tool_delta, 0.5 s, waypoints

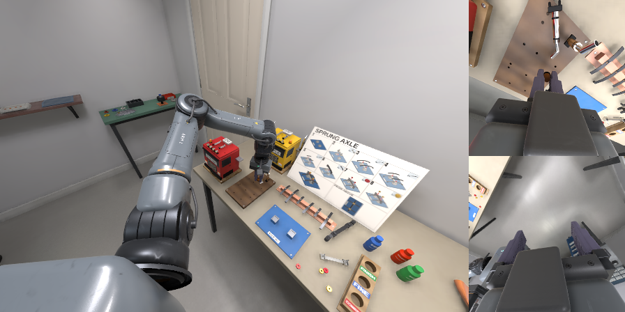R 291 49 -437, 0 100 0, 9 0 -100, 94. L 124 596 547, 0 100 1, 92 0 -39, 14. Base. Head 85 39. Camera 678, 0 63 77, 100 0 0

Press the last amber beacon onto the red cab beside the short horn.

R500500500 L514356382499499543486 B500500500
